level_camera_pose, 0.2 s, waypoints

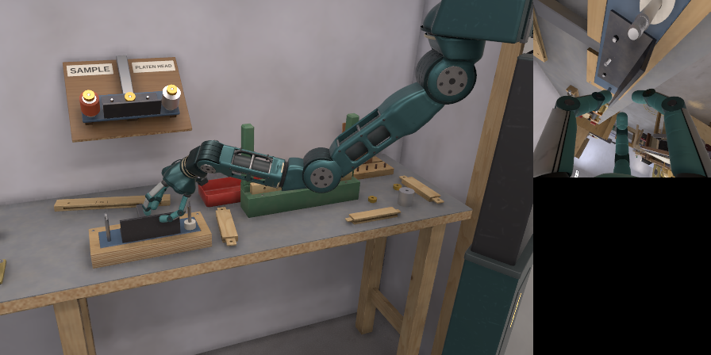R -278 613 1091, -59 80 -9, 29 11 -95, 35, tips 0 -27 152, 22 13 152, -22 13 152. Base. Camera 745, 1 42 91, 100 -2 0
R430653523441580491529511405035t500500500i500500500m500500500 B500500500

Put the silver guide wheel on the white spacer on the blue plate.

R439649524438578497513507401065t500485500i514508500m485508500
